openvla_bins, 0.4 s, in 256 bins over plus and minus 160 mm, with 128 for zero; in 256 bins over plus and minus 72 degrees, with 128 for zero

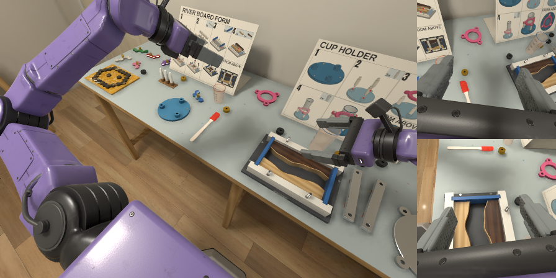R 280 -2 467, -55 -9 83, 57 -77 29, 94. L -3 -231 473, 73 6 68, 45 70 -56, 94. Base. Head 34 52. Camera 546, 0 -62 -78

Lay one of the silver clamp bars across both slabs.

127 128 127 128 128 128 255 128 128 128 128 128 128 255 54 128 128 128 128
